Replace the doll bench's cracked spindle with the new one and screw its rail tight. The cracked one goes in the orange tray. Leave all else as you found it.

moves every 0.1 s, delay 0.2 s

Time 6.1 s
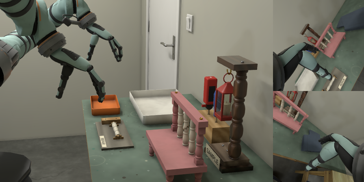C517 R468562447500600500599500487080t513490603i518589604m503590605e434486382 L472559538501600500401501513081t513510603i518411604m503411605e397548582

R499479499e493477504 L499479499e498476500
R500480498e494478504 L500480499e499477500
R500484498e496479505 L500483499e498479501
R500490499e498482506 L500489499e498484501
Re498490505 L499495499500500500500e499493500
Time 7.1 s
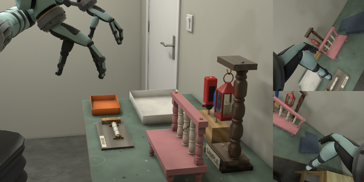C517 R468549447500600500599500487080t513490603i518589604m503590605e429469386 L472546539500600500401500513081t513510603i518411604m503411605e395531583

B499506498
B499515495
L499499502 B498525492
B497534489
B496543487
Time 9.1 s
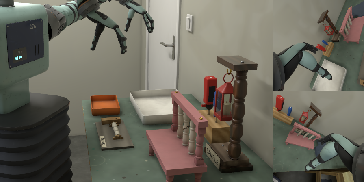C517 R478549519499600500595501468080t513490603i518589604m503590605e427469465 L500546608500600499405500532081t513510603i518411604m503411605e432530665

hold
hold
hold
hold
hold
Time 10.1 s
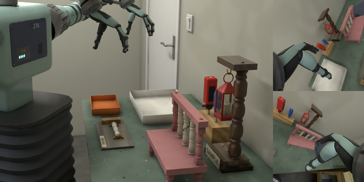C517 R479549522499600500594501467080t513490603i518589604m503590605e428469469 L499551609501600497405502530079t513506604i518416605m504414605e432533670

L509540511494493499500i500502500
L522531522496495499500i500495498m500503500
L532520529498497499500i500494498
L537512531500498500500i500495498m500501500
L539508530501498500500i500496498e516504497
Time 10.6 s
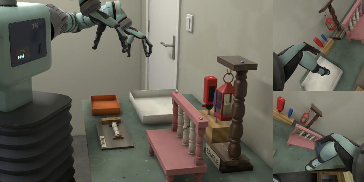C517 R478549521499600500594501467080t513490603i518589604m503590605e428469469 L501573611505599488402507517066t513500605i518423607m504420605e424548670

L542506525501497500500t500493500m500503500e523502496
L544505519501497500500t500481500i500504501m500507500
L547504509502496500500t500501500i500496498m500499500
L549504499502494500500i500495498m500497500
L548503488503493500500m500496500e547490484
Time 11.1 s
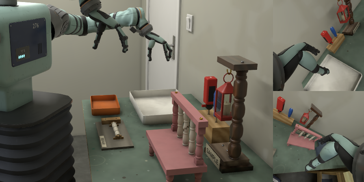C517 R479548521499600500594501467080t513490603i518589604m503590605e428469469 L523579626504599487401505513058t513494605i517422607m504424605e434550669

L545501479503492500500e549502478
L541499471503492500500e548512473
L537499466503492500500e547518467
L535499463503492501500t500491501i500499500m500503500e545519462
L534498462503492501500t501479500i500506501m500507500
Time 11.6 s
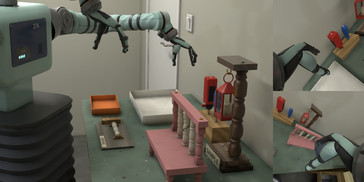C517 R479549521499600500594501467080t513490603i518589604m503590605e428469469 L549583619502600493400502501066t513500605i517421607m504422605e460548659

R498499499 L533498462503493500500t501469497i500514501m500511499
L530498466503493500500t500508499i501493498m500497500
L522498474502494500500i501492497
L514497482502496500500i500491497
L506497491i500500499
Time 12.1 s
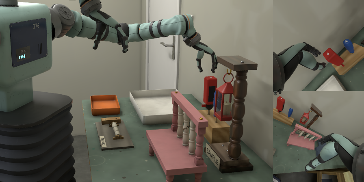C517 R479549521499600500594501467080t513490603i518589604m503590605e428469469 L568585599500600498401500487037t513478605i517429608m504429605e483555636

hold
hold
Li500501500
hold
hold
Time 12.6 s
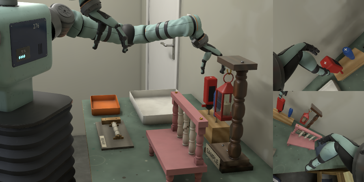C517 R478549521499600500594501467080t513490603i518589604m503590605e428469470 L572585595500600500401500484066t513500605i518421606m504421605e487555630

L499497499
L498496499
hold
hold
hold
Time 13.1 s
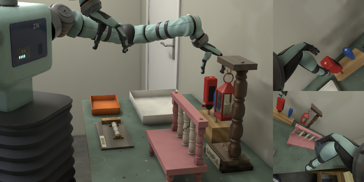C517 R479549521499600500594501467080t513490603i518589604m503590605e428469469 L572584594500600500401500484066t513500605i518422606m504421605e487555630

hold
L499510499500499500500
L499522499
L498527499500499499500
L498527499
L498523499
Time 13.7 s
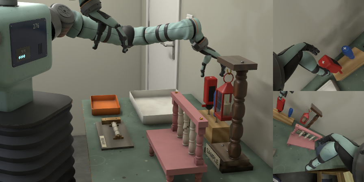C517 R479549521499600500594501467080t513490603i518589604m503590605e428469469 L572589594500600500401500483066t513500605i518422606m504421605e486557629

L498518500
L499509500
hold
L498498499
Lt500498500i500502500m500503500
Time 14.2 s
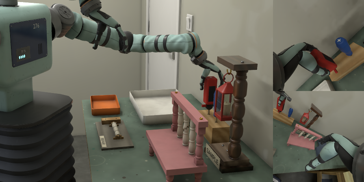C517 R479549521499600500594501467080t513490603i518589604m503590605e428469469 L572601595500600500402500482066t513500605i518422606m504421605e485562629

Lt500495500i500504500m500505500
Li500504500
Lt500496500i500504500m500505500
Lt500496500i500504500m500505500
Lt500496500i500504500m500505500
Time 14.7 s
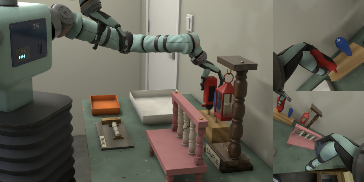C517 R479549521499600500594501467080t513490603i518589604m503590605e428469469 L572601594500600500402500482059t513497605i518425605m504425605e485562629

Lt500496500i500504500m500505500
Lt500496500i500504500m500505500
Lt500496500i500505500m500505500
Lt500496500i500505500m500505500
Lt500496500i500505500m500505500
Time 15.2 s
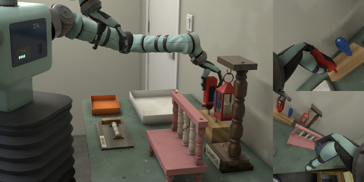C517 R479549521499600500594501467080t513490603i518589604m503590605e428469469 L572601594500600500402500482048t513492605i518431605m504432605e485562629

Lt500496500i500505500m500505500
Lt500501500i500505500m500500499
Li500506500
Lt500494499i500503499m500503499
Lt501483497i500508498m500506499
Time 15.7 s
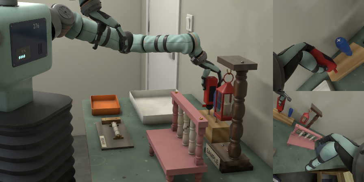C517 R479549521499600500594501467080t513490603i518589604m503590605e428469469 L572601594500600500402500482040t513489605i517437606m504437606e485562629

Lt502473494i500513496m500509498
Lt502474494i500515496
Lt502474494i499516496m500510498
hold
hold
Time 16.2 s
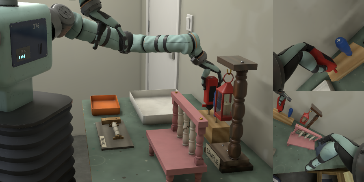C517 R479549521499600500594501467080t513490603i518589604m503590605e428469469 L572601594500600500402500482036t513487604i518439605m504438605e485562629

hold
R503501499504498501500t500502501i500498501m500498500 L499485499
R509504499509496502500t500505501i500497501 L499471499
R513506498512494502500t500501500i500499500 L499459499
R515507498515493502500 L496451497
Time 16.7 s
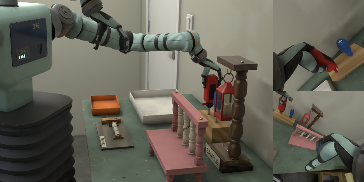C517 R480549522498600504595503469080t513491604i518588605m503589605e428470468 L572598595500600500402500482036t513488604i517439605m503439605e485562629

R515507499517493502500i500501500 L486455491501502499500
R514507498517493502500t500499500 L474464484502504499500
R512506499517494501500 L464475479502505498500
R510506498517495500500 L459482475502505498500
R508505497518496499500 L457485474502505499500
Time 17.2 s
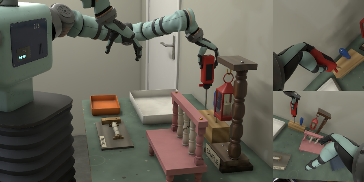C517 R489554522491594532598515484080t513491604i518588605m503588605e435483451 L565577590502600502401503486036t513488604i517439605m503439605e486554632

R506504497518496498500 L456484474501505499500
R505505498518497497500 L457483475500505500500
R505505500518499497500 L458481475500505501500t500474494i500515496m500510497
R507507504518499496500 L458480475500504502500
R510510508518500495500 L459480474499503502500
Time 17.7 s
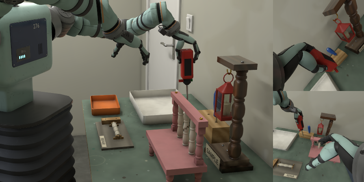C517 R494557523490579560599515497080t513491604i518588605m503588605e437499436 L543570576506600504400506496036t513488604i517439605m503439606e483551637

R512513512518501496500 L460480472498503502500
R514515516518502495500 L461481471498503503500
R517517521517502494500 L464482472498502503500
R519518523517503494500 L467483473498502503500
R518518523517503495500 L474486479
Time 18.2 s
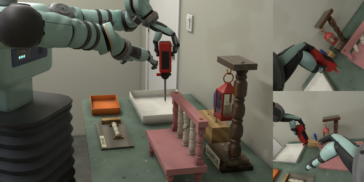C517 R501563530496556583600508500080t513491604i518588605m503588605e441522431 L522560561503600501400503501036t513488604i517439605m503439606e488540633

R516517522516503495500 L481490486499501502500
R512513518512503496500 L489494493
R508508512508502497500
R504504506 L498497500
R500500502502501500500
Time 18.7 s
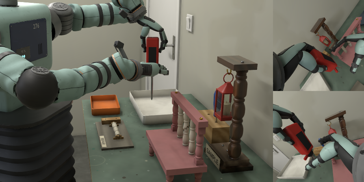C517 R510572541503532595600501497080t513491604i518588605m503588605e445556439 L512556553500600499400500503036t513488604i517439605m503439606e491530627

R498498500501501500500
hold
hold
hold
hold
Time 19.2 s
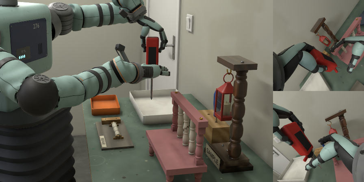C517 R511573543504530595600500496080t513491604i518588605m503588605e444561441 L512556553500600499400500503036t512488604i517439605m503439606e491530627

L498498499
R498498500 Lm501511496
R498498500
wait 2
R500501509498500500500
R501504518497499500500
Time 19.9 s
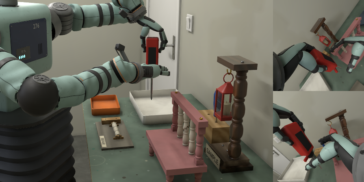C517 R511572543504530595600500496080t513491604i518588605m503588605e444561442 L512556553500600499400500503036t512488604i517439605m504439605e491530627

R502505520497499500500
R503504518
R506502511
R509499503
R509498499
